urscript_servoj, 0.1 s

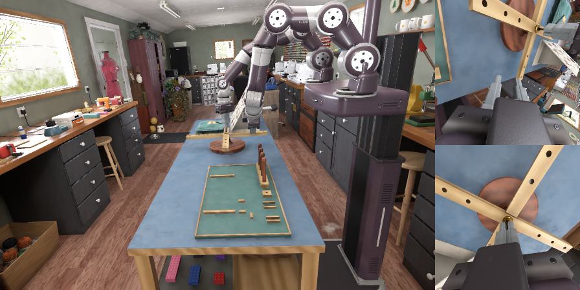R joints 4 35 58 42 0 44 -133, 523 -218 131, 0 0 -100, 77 64 0, 4. L joints -11 35 36 97 90 44 -74, 395 -32 164, 0 -70 -71, 1 -71 70, 28. Torso joints 874. Base. Camera 466 1061 484, 8 -94 -34, -100 -6 -7
servoj([0.0624, 0.6115, 1.0128, 0.7411, 0.0015, 0.7759, -2.3256]) # right
rq_move(243) # right
servoj([-0.1885, 0.6191, 0.6350, 1.6987, 1.5668, 0.7620, -1.2954]) # left
rq_move(180) # left
set_torso([0.874])
set_base([0.000, 0.000, 0.0000])

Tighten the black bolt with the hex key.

servoj([0.0645, 0.6114, 1.0137, 0.7409, 0.0070, 0.7734, -2.3312]) # right
rq_move(255) # right
set_base([0.000, 0.000, 0.0001])
